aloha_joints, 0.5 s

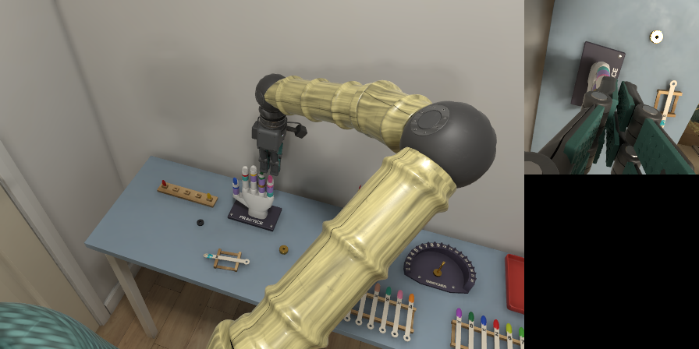R joints 136 41 33 104 -56 -66 142, 723 -303 1019, -7 2 -100, -96 26 7, 3. Torso joints 631. Base. Camera -42 -338 1824, 67 5 -74, 8 -100 0
[2.374, 0.720, 0.568, 1.807, -0.986, -1.148, 2.472, 0.03, 0.631, 0.000, 0.000, 0.000]

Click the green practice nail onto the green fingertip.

[2.375, 0.606, 0.533, 1.788, -1.010, -1.215, 2.530, 0.04, 0.631, 0.000, 0.000, 0.000]
